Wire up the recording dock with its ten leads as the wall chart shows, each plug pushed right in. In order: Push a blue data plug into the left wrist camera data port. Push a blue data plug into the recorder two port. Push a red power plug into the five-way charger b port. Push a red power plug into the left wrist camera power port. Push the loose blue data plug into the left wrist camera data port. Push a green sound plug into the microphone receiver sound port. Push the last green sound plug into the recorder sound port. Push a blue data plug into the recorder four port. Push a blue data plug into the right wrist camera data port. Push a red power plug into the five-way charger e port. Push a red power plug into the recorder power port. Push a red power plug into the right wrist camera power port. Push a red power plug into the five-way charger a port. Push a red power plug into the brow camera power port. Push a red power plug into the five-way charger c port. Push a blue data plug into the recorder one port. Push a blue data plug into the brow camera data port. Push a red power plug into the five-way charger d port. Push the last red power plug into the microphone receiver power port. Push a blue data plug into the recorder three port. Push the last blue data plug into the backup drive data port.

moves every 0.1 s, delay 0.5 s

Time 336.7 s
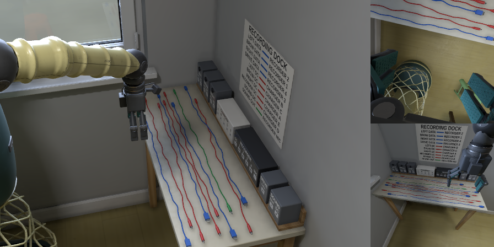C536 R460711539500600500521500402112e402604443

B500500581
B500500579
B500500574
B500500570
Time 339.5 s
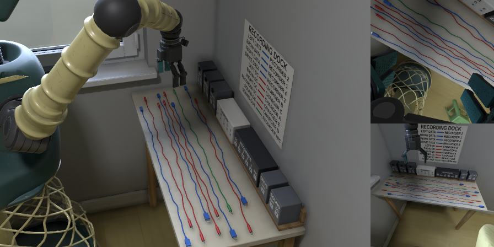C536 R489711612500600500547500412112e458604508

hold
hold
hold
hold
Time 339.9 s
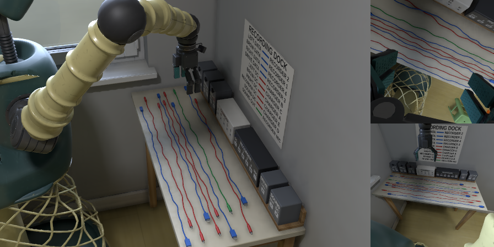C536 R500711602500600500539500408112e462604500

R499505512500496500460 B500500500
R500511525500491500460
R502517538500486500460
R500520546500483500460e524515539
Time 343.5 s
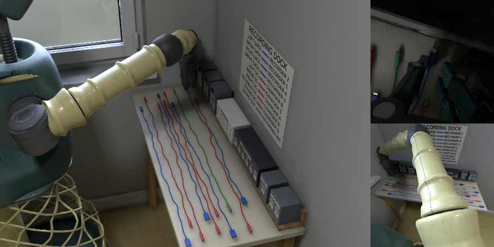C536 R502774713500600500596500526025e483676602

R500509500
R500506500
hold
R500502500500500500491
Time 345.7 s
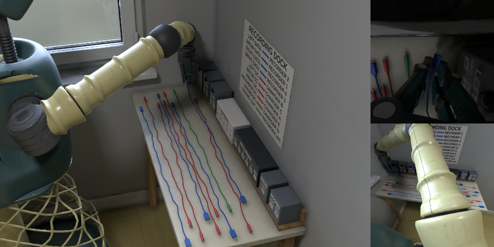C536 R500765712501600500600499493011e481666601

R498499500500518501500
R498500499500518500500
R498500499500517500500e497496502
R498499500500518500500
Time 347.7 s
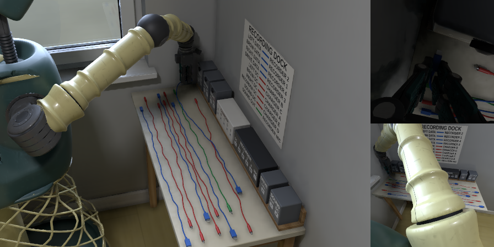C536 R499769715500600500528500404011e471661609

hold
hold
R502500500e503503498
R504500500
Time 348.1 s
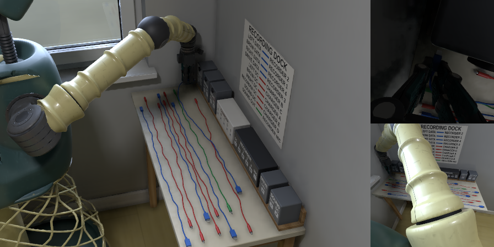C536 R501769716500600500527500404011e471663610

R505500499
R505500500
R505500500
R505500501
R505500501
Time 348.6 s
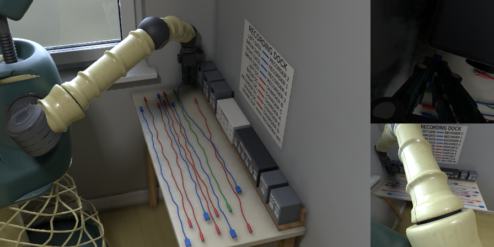C536 R502769716500600500527500404011e472664610

R504500501
R505500501
R506500501
R508500502
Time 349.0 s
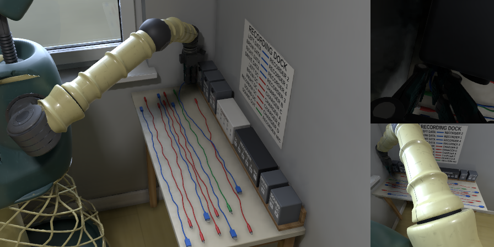C536 R504769716500600500527500404011e472665610

R509500502
R509501503
R507501502
R508501502
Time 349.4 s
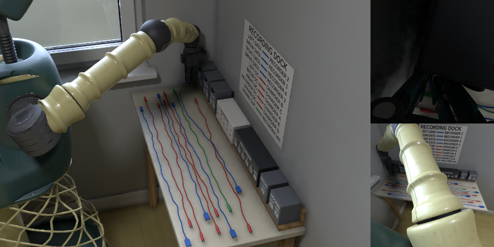C536 R505769716500600500527500404011e473666610

hold
hold
R504500501
R500500500501499499510
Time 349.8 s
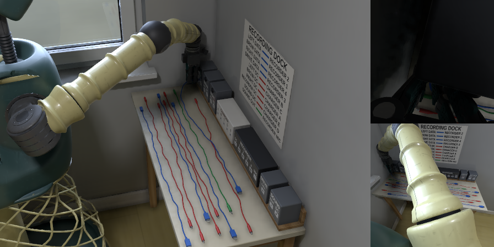C536 R506769717499600499526500404011e473668611

R499500500
R499500500500500499500
hold
R499498500
R495489498
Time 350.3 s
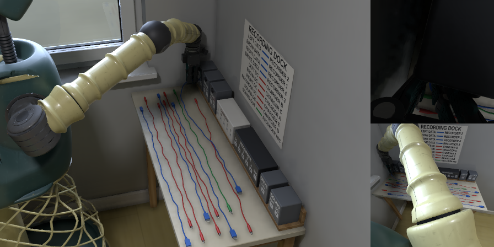C536 R506769717499600500527500404011e473668611

R492478494500501500508
R494476480500504500500e504471480
R499481465500508500500e509466470
R506489454500512501500e511465464
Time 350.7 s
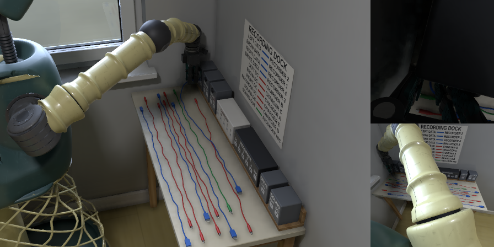C536 R506769717500600500527500404021e472667611

R509495447500514501500e511467463
R509499445500514501500e509469462
R510499445499514501500e507472464
R511499445499514500500e506474464
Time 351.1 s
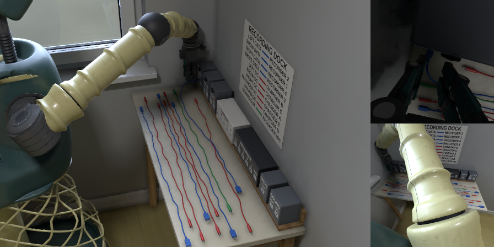C536 R504761711501600500523500403029e472658607

R510499446499514500500
R510499445499514501500
R511498445500514501500e501478465
R511499446500514500500e501481466
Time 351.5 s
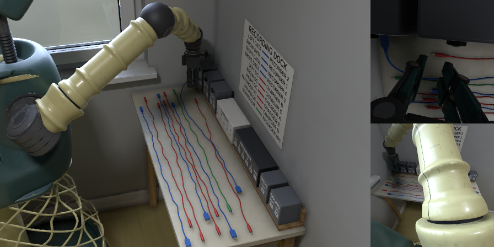C536 R507759689500600501503501400029e476644591

R510499446499514500500e500482467
R511499446499515500500e499483468
R512499446499515501500e499484468
R512499446499514501500e499486469
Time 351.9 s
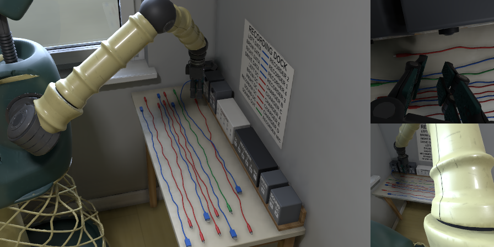C536 R512759665500600500482500402029e478632576

R513499446499514500500e498487469
R514500447499514500500
R515500447499514500500
R515500447499514500500e498491470
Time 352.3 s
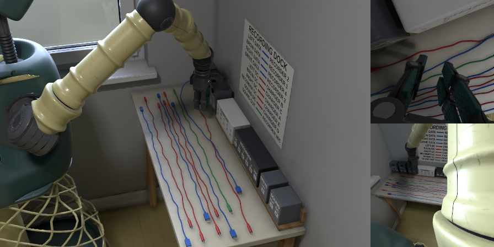C536 R517759641501600501461501408029e478624561

R516500448500514500500
R517501447500514500500
R517501447499514500500e497495472
R516500448499514500500e498497472
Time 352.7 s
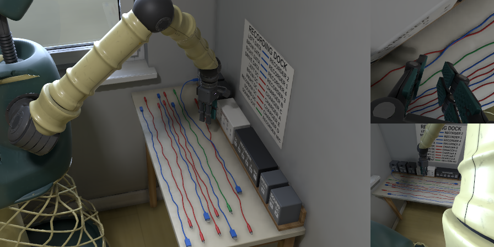C536 R523759618500600500442500418029e477618547

R517500448499514500500e498497472
R517500447499514500500e498498473
R516501448499514500500e497499474
R516500448499514500500e497499475
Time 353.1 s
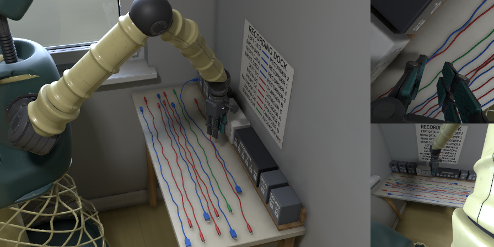C536 R530759595500600501426501432029e477615533

R516501448499514500500e498501476
R516506451499513500500e501504478
R514513458499511500500
R510521472499507499500
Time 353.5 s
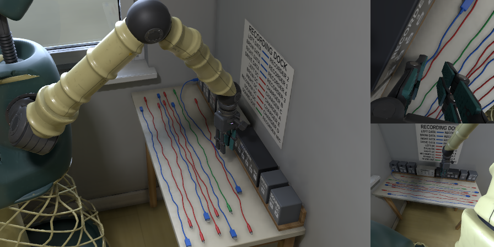C536 R537759572500600501414500449029e476614520

R505527485499504499500
R501525495
R500518500
R499510501500500500500
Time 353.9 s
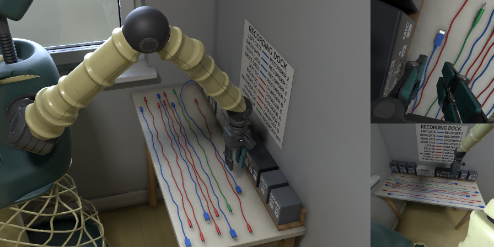C536 R544761551500600500405500468029e475615508

R499505501e504504497
R500502501e502503497
R500501500
hold
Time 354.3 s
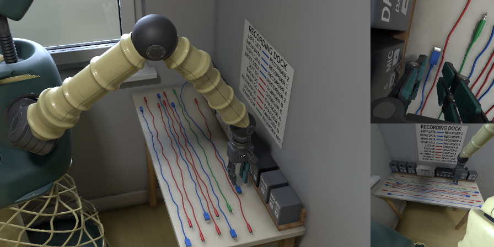C536 R546771544500600500404500473029e480620508

hold
hold
hold
R501502501499500504491
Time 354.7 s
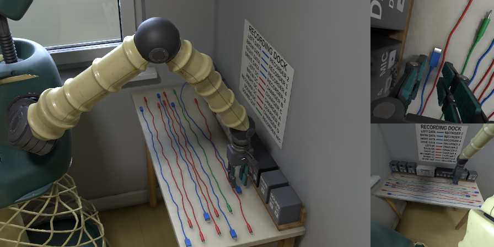C536 R546774545500600500404500473029e482622508

R501505502498500507500
R502507502497501510500
R502508502497501511500
R501510502498500508500
R500511501499500504500
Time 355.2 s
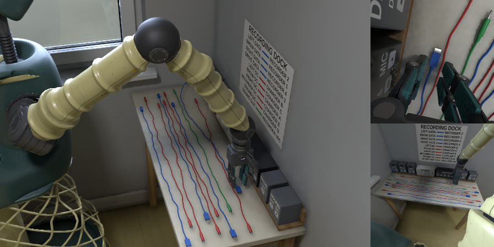C536 R546774545499600500404499473029e482622508

R503506501
R506502502
R508501502501500497500
R508502502502500495500
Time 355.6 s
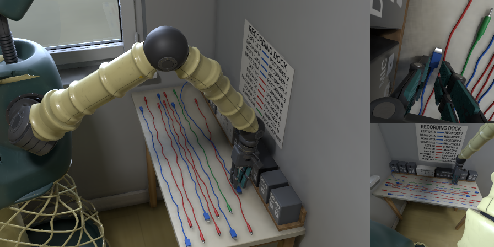C536 R547777545485599496405484474020e487628509

R505503502502501493500e496495498
R502503501502501492500e495493499
R499503500502500493500
R499503500501500495500
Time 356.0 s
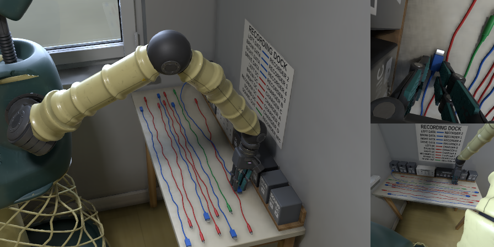C536 R547780545484599496405484474020e490632511

R499503500501500497500
hold
hold
R499504500500500499490
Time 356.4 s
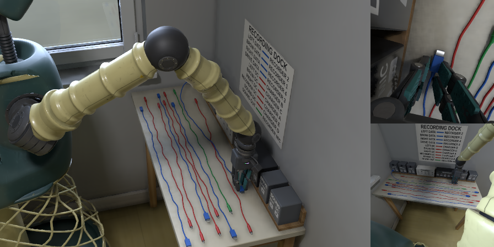C536 R549780546496600499403496474019e488629510

R499504500500500499490
R499504500500500500480
hold
hold
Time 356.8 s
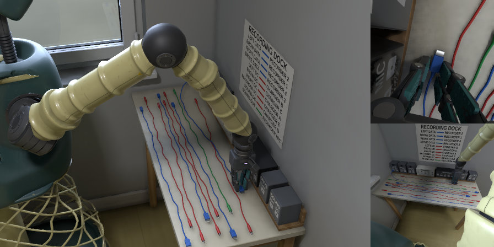C536 R549780546500600500403500474020e486627511

hold
hold
hold
R501493500500499500500
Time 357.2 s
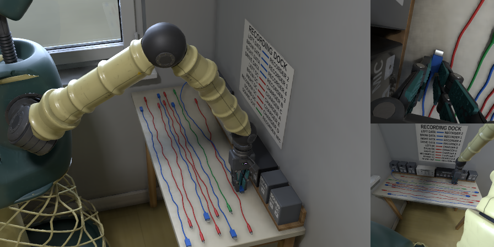C536 R548780546500600500403500474015e486627511

R501481500500497500500
R499466500500493500500e484483484
R497459501500488500500e481481478
R496465503500484500500
R496477506500482500500
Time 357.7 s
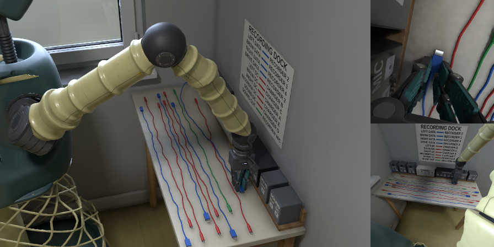C536 R548780546500600500403500474015e486627511

R495487507500482500500
R494491508500482500500
R494494509500481500500e499503489
R494497509500481501500e501504489
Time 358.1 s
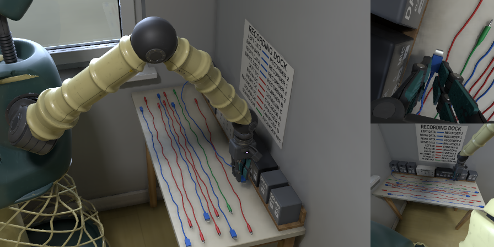C536 R548766546501600500408501461015e480621505

R493498509500482501500e502504491
R493499509500482500500e501504492
R493499510500482500500e501505493
R494499510500482500500e502505494
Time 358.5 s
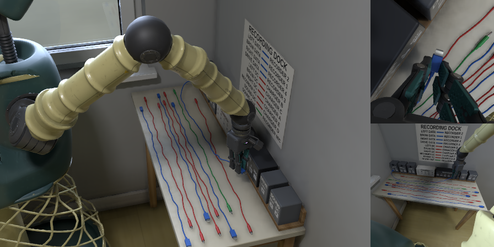C536 R546760549501600500422501437015e477618500

R494500510500482500500e503504494
R494501509500482500500e503505494
R493500510500482500500e503505494
R493500510500482500500e502505494
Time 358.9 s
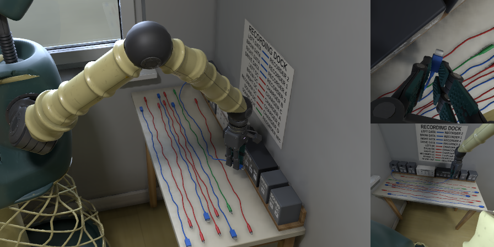C536 R543760553500600500442500418015e477620496

R494499510500482500500e502505494
R494500509500482500500
R494500510500482500500
R494502510500482500500
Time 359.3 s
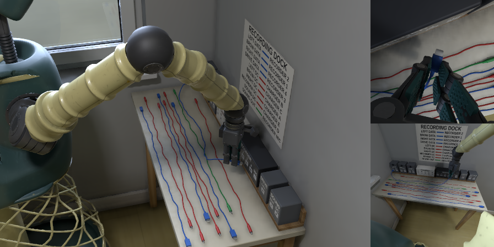C536 R540760557500600500467500406015e478621494

R495505511500482500500
R496509513500483500500e509511499
R499516513500486500500
R504520513501490500500
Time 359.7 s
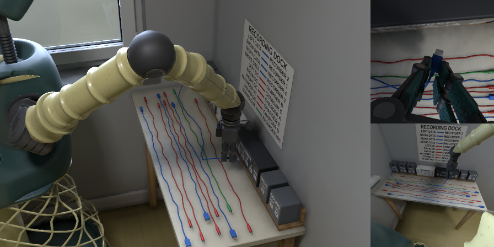C536 R538760561500600500493500400015e479624492

R507517511501495500500
R508509508500498500500
R507503504
R505501502
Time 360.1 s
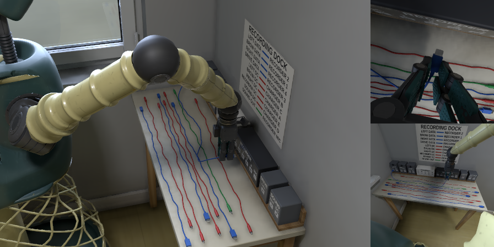C536 R536763566500600500519499402015e482627492

hold
hold
hold
hold
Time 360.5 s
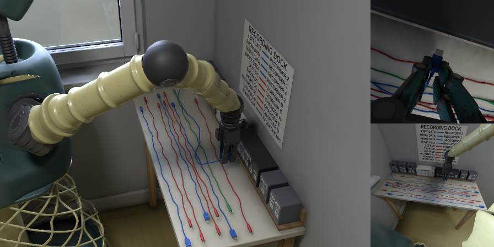C536 R539769570500600500526500404015e487632496

R500500500
R501500501
R503499502500499500500
R505499502
R505499502
R505499503
R505499503
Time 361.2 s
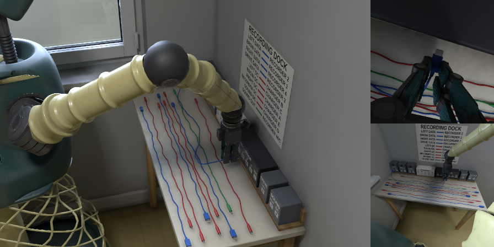C536 R540769570500600500526500404015e488633497

R505500502
R505500502
R505500502
R506500502
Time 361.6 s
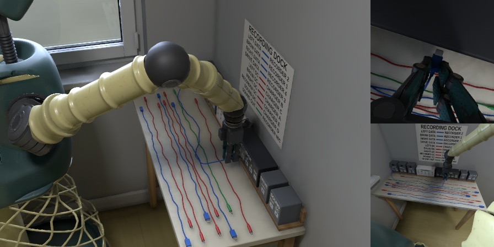C536 R542769571500600500527500404015e488634497

R507500502e503504499
R508500502e503504499
R509500503e502503501
R509500503
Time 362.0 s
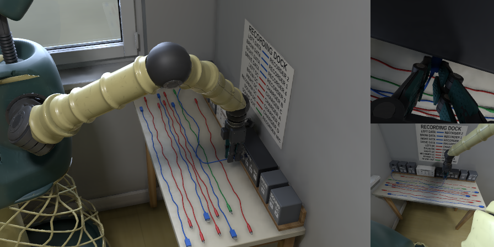C536 R544769572500600500527500404015e489634498

R508500503
hold
hold
R504500501
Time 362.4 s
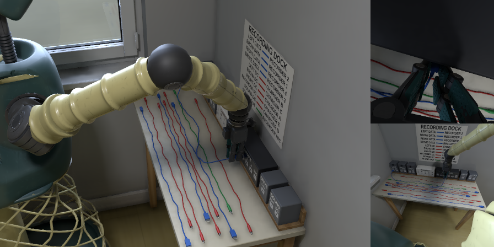C536 R546769572499600500527500404015e490636498

R501500500501500498510
R500500500
hold
hold
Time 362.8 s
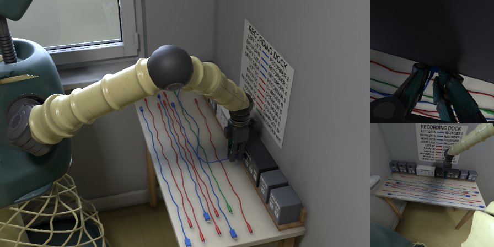C536 R546769572498600499527500404015e491637499

R499497500
R496489499
R492480496500501499500
R491477488500506499497e486485485
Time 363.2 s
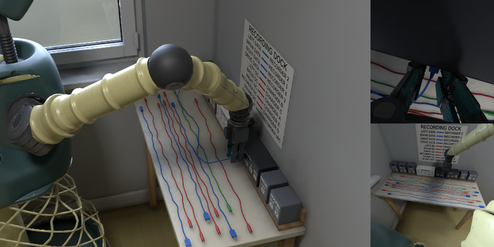C536 R546769573500600500527500404025e490636499

R493480480500512500497
R496489474500516501500
R500496472500517501500
R501499473500518500500
